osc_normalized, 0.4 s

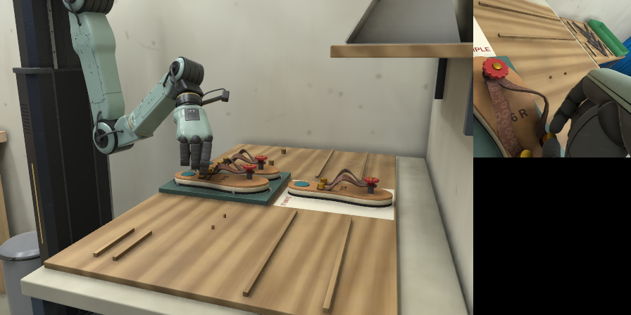R 534 -19 58, 0 0 -100, 77 -64 0, 1, tips 22 41 129, 24 70 131, 8 53 81, -13 51 71. Base. Camera 1212 -689 343, -63 74 -25, 76 65 0

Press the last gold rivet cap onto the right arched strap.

[-0.002, 0.001, -0.017, 0.000, 0.000, 0.000, 1.00, 0.000, 0.000, 0.000, 0.000, 0.000, 0.000, 0.000, 0.000, 0.000, 0.000, 0.000, 0.000, 0.000, 0.000, 0.000]
